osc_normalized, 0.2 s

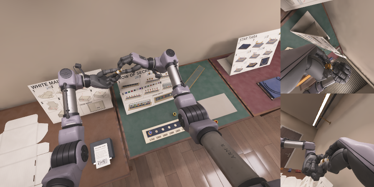R 658 -55 378, 0 91 -40, 31 38 87, 11, tips 15 34 124, 22 60 125, 5 60 125, -12 43 56, -28 40 51. L 661 -29 368, -3 -92 38, -9 38 92, 15, tips 15 -33 123, 22 -63 124, 5 -62 124, -11 -40 61, -27 -38 56. Base. Head -17 60. Camera 224 -20 877, 48 -15 -87, -30 -96 0

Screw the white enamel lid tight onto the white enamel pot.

[0.003, -0.002, 0.001, 0.016, 0.174, -0.070, 1.00, 0.000, 0.000, 0.006, 0.000, 0.000, 0.000, 0.000, 0.000, 0.000, 0.000, 0.000, 0.000, 0.000, 0.000, 0.000, 0.000, 0.001, 0.001, -0.015, -0.125, 0.061, 0.99, 0.000, 0.032, 0.008, 0.000, -0.016, 0.006, 0.000, -0.013, 0.009, 0.000, -0.006, -0.017, 0.000, 0.000, -0.010, 0.000, 0.000, 0.000, 0.000, 0.000]
